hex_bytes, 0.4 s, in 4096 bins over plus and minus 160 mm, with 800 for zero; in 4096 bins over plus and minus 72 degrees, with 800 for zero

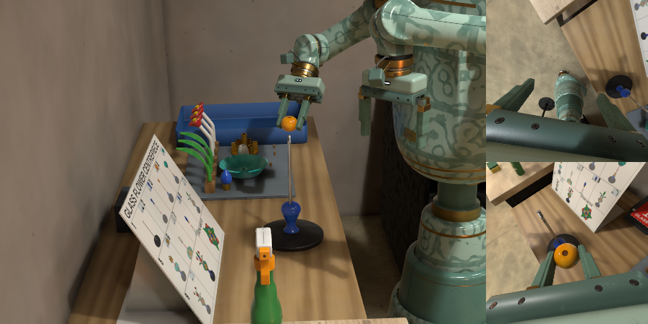R 88 596 1740, -31 71 -63, -90 0 44, 39. L 257 486 1330, 1 100 0, -71 0 70, 110. Base. Camera 847, -2 37 93, 100 4 0

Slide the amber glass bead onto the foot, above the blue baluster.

A8466F871869808795B91800800800800800800000800800800
